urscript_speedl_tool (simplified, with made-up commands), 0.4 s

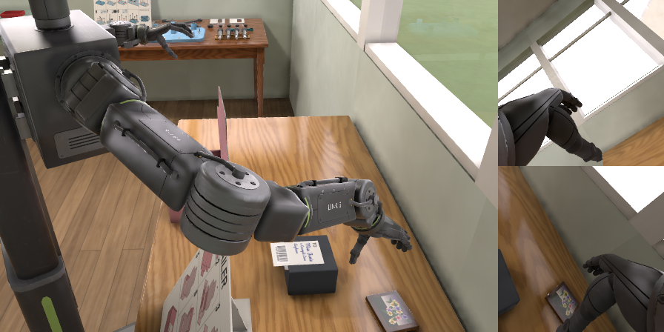R 251 626 669, -1 100 0, 89 0 46, 81, tips 12 -16 100, 18 95 101, 3 96 102, -11 96 98, -24 93 82. L -220 424 1418, 77 63 -9, -64 77 -7, 73, tips 12 3 105, 18 -82 105, 3 -82 105, -10 -82 102, -23 -82 89. Base. Camera 1567, 0 53 85, 100 1 0

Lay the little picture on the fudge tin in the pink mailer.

right: speedl(in_tool([-0.073, 0.070, 0.148, -0.01, -0.01, 0.46]), a=5)
right: rq_move(0)
right: set_thumb([0.000, 0.000, 0.000])
right: set_index([0.000, 0.000, 0.000])
right: set_middle([0.000, 0.000, 0.000])
right: set_ring([0.000, 0.000, 0.000])
right: set_little([0.000, 0.000, 0.000])
left: speedl(in_tool([0.000, 0.000, 0.000, 0.00, 0.00, 0.00]), a=5)
left: rq_move(24)
left: set_thumb([0.000, 0.000, 0.000])
left: set_index([0.000, 0.000, 0.000])
left: set_middle([0.000, 0.000, 0.000])
left: set_ring([0.000, 0.000, 0.000])
left: set_little([0.000, 0.000, 0.000])
set_base([0.000, 0.000, 0.000])
